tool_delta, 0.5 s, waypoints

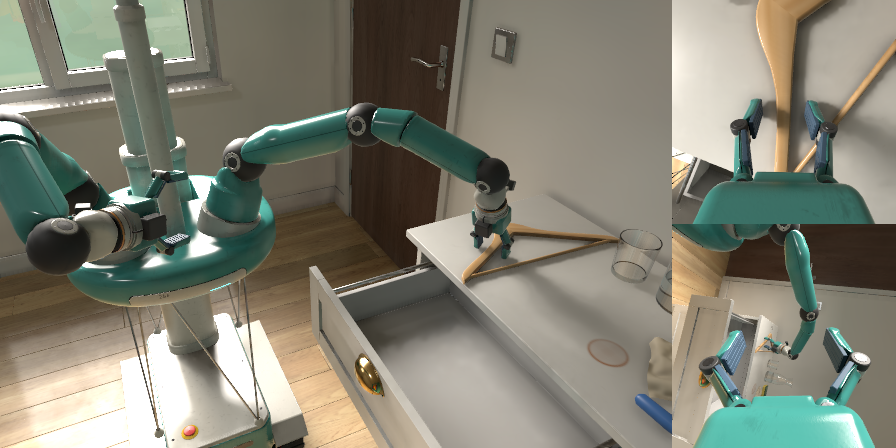R -256 426 732, 41 26 87, 5 -96 27, 96. L 358 679 974, 23 93 28, 77 0 -64, 55. Camera 1495, 0 53 85, 100 1 0

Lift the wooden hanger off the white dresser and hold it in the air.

R500500500 L500500500500500500451
